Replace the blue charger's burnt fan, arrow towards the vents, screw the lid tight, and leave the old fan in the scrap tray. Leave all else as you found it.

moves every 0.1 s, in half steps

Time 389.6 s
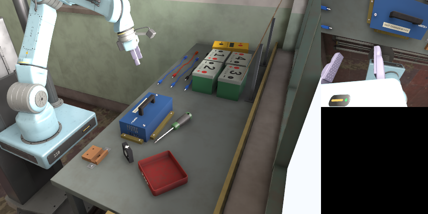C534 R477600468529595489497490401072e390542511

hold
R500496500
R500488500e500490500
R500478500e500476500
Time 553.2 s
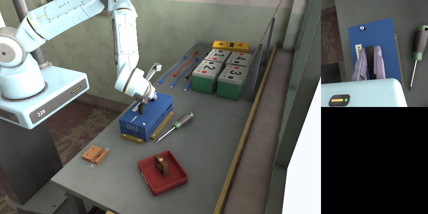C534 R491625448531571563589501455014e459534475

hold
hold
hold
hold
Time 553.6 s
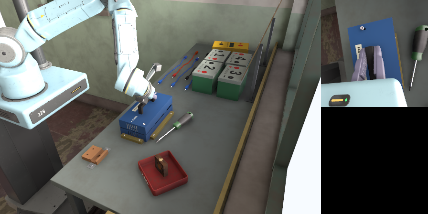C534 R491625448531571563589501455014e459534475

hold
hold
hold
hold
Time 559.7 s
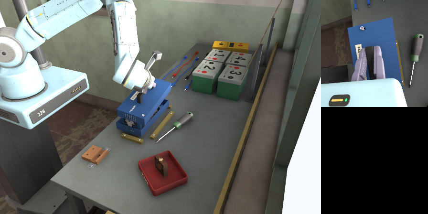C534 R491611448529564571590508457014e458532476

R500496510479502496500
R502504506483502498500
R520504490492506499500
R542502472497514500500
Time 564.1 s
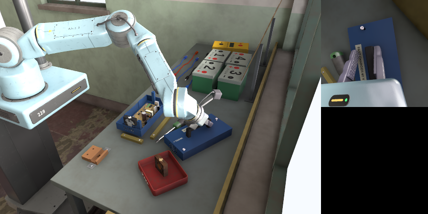C534 R540634417559571538554500416034e468563459

hold
hold
hold
hold
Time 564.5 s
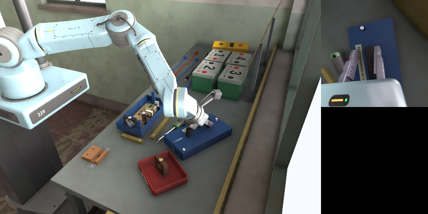C534 R540634417559571538554500416034e468563459

hold
hold
hold
hold
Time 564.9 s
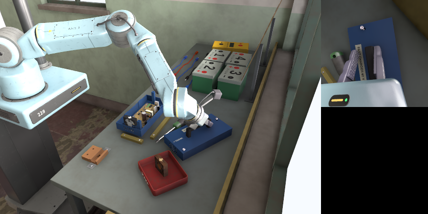C534 R540634417559571538554500416034e468563459

R504484499496500505500
R511470504493500513488
R526468523484500525500e499486521
R536478540475498537486e498492524
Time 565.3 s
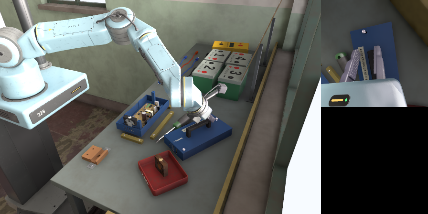C534 R542630419551579534554501416026e468561462

R540498548473500541500e499512518
R535520541474500538500e503530498
R521536527479500532500e505538484
R507538509486502524500e504530472
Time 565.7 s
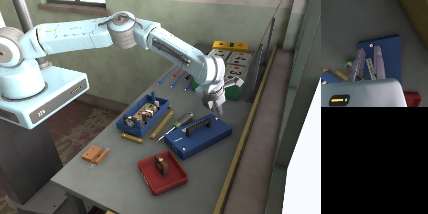C534 R549631428529594519555500417020e469566462

R500524500491502512500e504512479
hold
hold
hold
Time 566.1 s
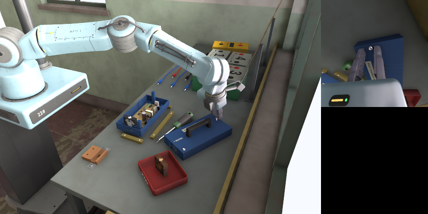C534 R549636428522597514554500416020e469568460

hold
R500500500
hold
hold
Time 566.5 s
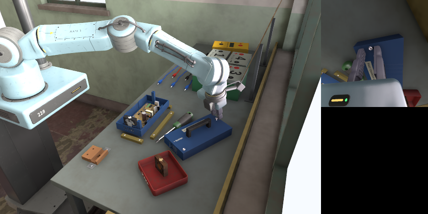C534 R549636428522597514554500416020e469567460

hold
hold
hold
hold
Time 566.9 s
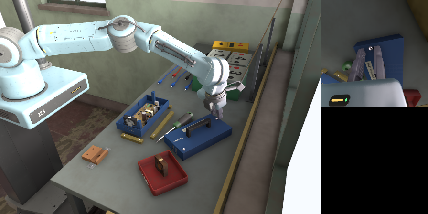C534 R549636428522597514554500416020e469567460

hold
R500506503500500503496
R499512506499500506500e500506490
R501514504496498505500e499502488
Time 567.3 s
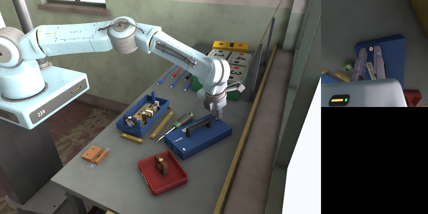C534 R549637428520597513554500416016e469568459

R501510504495500504500e503500490
R499506506498500504500e501500492
R498504501
hold
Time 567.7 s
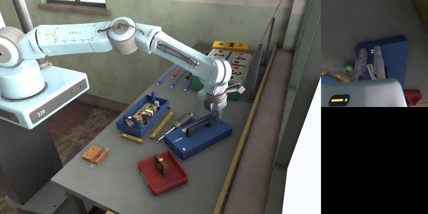C534 R549638429517598512555500416016e469568457

hold
R500502500500500500492
hold
hold
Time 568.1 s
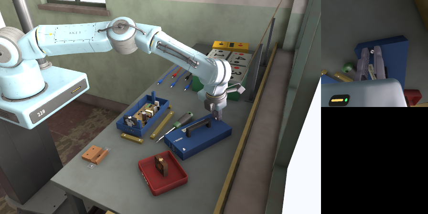C534 R549638429517598512555500416011e469568457

hold
R500502500500500500497
hold
R500504500500500500504
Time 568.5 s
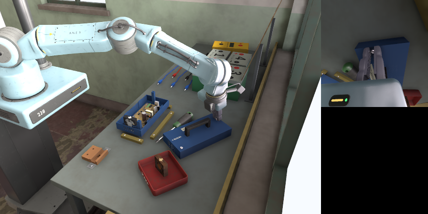C534 R549638429517598512555500416007e469568457

R500502500500500500506
R500502500
hold
hold
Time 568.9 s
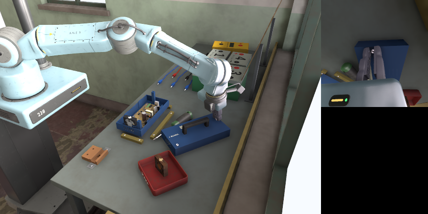C534 R549638429517598512555500417008e469568457

hold
hold
hold
R500502500
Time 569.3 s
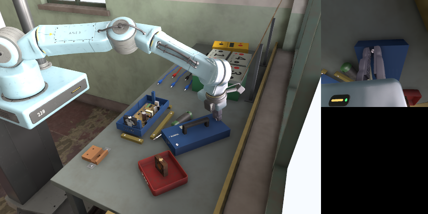C534 R549638429517598512555500417007e469568457

R500498500
R500496500
R499494498
R500494497
